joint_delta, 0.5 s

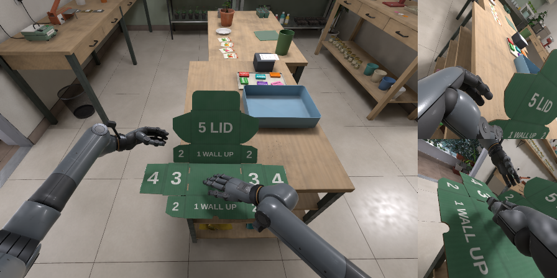R joints -8 35 -37 118 38 -40 -14, 421 -61 774, 8 25 -97, 62 74 24, 22, tips 58 103 74, 33 142 97, 6 140 114, -20 131 110. L joints 19 37 -15 79 100 -52 29, 621 180 876, -11 -97 -23, -94 2 35, 46, tips 17 -16 124, 26 -78 125, 6 -78 124, -15 -78 121. Torso joints 686. Base. Head 0 49. Camera 129 1 1438, 66 0 -75, 0 -100 0

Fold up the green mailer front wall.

R669617507468753384325506t500501500i500499501m500511490r498513488 L228583461879041725710499t500499500i500501500m500500500r500501500 B500500500
